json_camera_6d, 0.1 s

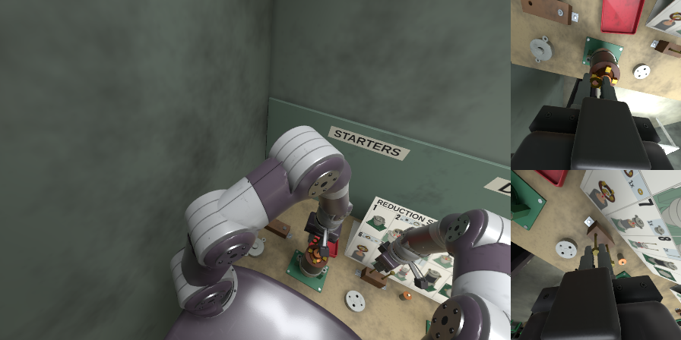R 449 345 743, 0 65 76, 90 -34 29, 12. L 203 236 699, -1 65 76, 90 34 -28, 22. Base. Camera 930, 0 -66 -75
{"right": {"position": [0.449, 0.345, 0.743], "rotation": [-0.446, -0.677, 0.585, 0.895, -0.341, 0.287], "gripper": 0.012}, "left": {"position": [0.203, 0.236, 0.699], "rotation": [0.442, -0.678, 0.588, 0.897, 0.338, -0.285], "gripper": 0.022}, "base": [0.000, 0.000, 0.000]}

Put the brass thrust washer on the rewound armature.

{"right": {"position": [0.449, 0.344, 0.744], "rotation": [-0.446, -0.678, 0.585, 0.895, -0.341, 0.287], "gripper": 0.000}, "left": {"position": [0.214, 0.251, 0.683], "rotation": [0.478, -0.660, 0.579, 0.878, 0.364, -0.311], "gripper": 0.000}, "base": [0.000, 0.000, 0.000]}
